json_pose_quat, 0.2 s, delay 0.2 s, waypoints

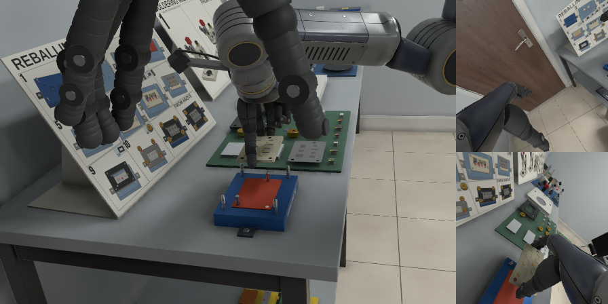R 452 -161 79, 0 -1 -100, 1 -100 1, 91, tips 15 -6 125, 23 100 126, 6 100 125, -10 42 56, -22 42 51. L 363 290 302, 0 0 -100, -100 0 0, 96, tips 15 12 123, 21 -106 124, 4 -106 125, -13 -107 122, -28 -104 102. Base. Camera 272 521 390, 30 -86 -41, -95 -29 -9
{"right": {"position": [0.452, -0.161, 0.079], "rotation": [0.004, 1.000, 0.007, 0.001], "gripper": 0.091, "thumb": [0.015, -0.006, 0.125], "index": [0.023, 0.100, 0.126], "middle": [0.006, 0.100, 0.125], "ring": [-0.010, 0.042, 0.056], "little": [-0.022, 0.042, 0.051]}, "left": {"position": [0.363, 0.290, 0.302], "rotation": [0.000, 0.707, -0.707, -0.002], "gripper": 0.096, "thumb": [0.015, 0.012, 0.123], "index": [0.021, -0.106, 0.124], "middle": [0.004, -0.106, 0.125], "ring": [-0.013, -0.107, 0.122], "little": [-0.028, -0.104, 0.102]}, "base": [0.000, 0.000, 0.000]}

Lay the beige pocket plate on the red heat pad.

{"right": {"position": [0.446, -0.103, 0.060], "rotation": [0.001, 1.000, 0.011, -0.001], "gripper": 0.077, "thumb": [0.015, 0.004, 0.127], "index": [0.023, 0.095, 0.127], "middle": [0.006, 0.095, 0.125], "ring": [-0.010, 0.042, 0.057], "little": [-0.021, 0.042, 0.051]}, "left": {"position": [0.362, 0.290, 0.302], "rotation": [0.000, 0.707, -0.707, -0.001]}, "base": [0.001, 0.000, 0.000]}
